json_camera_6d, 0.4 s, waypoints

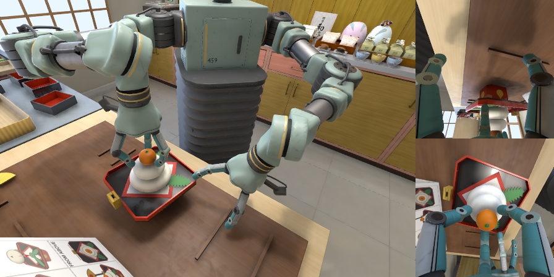R -148 43 491, -5 78 62, 82 -33 47, 53, tips 0 -35 146, 30 17 147, -30 17 146. L 41 140 538, -44 60 67, 14 78 -61, 142, tips 0 82 147, 71 -41 147, -71 -41 147. Base. Camera 515, 5 -77 -63
{"right": {"position": [-0.148, 0.043, 0.491], "rotation": [-0.571, -0.535, 0.622, 0.819, -0.325, 0.472], "gripper": 0.053, "thumb": [0.000, -0.035, 0.146], "index": [0.030, 0.017, 0.147], "middle": [-0.030, 0.017, 0.146]}, "left": {"position": [0.041, 0.140, 0.538], "rotation": [0.886, 0.178, 0.428, 0.138, 0.781, -0.609], "gripper": 0.142, "thumb": [0.000, 0.082, 0.147], "index": [0.071, -0.041, 0.147], "middle": [-0.071, -0.041, 0.147]}, "base": [0.000, 0.000, 0.000]}

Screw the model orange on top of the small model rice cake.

{"right": {"position": [-0.148, 0.043, 0.491], "rotation": [-0.569, -0.536, 0.623, 0.821, -0.324, 0.471], "gripper": 0.043, "thumb": [0.000, -0.031, 0.146], "index": [0.026, 0.015, 0.147], "middle": [-0.026, 0.015, 0.146]}, "left": {"position": [0.041, 0.141, 0.539], "rotation": [0.888, 0.176, 0.426, 0.139, 0.779, -0.611], "gripper": 0.142, "thumb": [0.000, 0.082, 0.147], "index": [0.071, -0.041, 0.147], "middle": [-0.068, -0.039, 0.148]}, "base": [0.000, 0.000, 0.000]}
